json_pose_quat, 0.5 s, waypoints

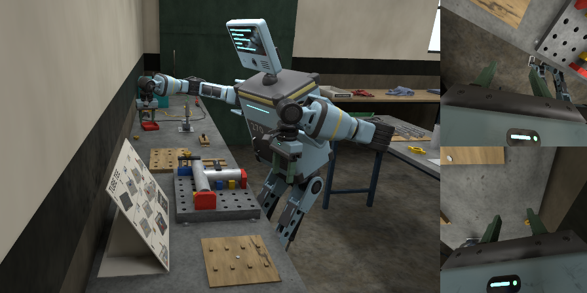R 503 -532 161, -4 -19 -98, 99 -15 -1, 54. L 390 467 215, 0 0 -100, -11 -99 0, 69. Base. Camera 1083 1223 649, -49 -81 -33, -86 50 4
{"right": {"position": [0.503, -0.532, 0.161], "rotation": [0.059, 0.753, 0.651, -0.074], "gripper": 0.054}, "left": {"position": [0.390, 0.467, 0.215], "rotation": [0.001, 0.998, -0.056, -0.001], "gripper": 0.069}, "base": [0.000, 0.000, 0.000]}

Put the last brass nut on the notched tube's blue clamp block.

{"right": {"position": [0.511, -0.617, 0.127], "rotation": [0.107, 0.539, 0.832, -0.072]}}
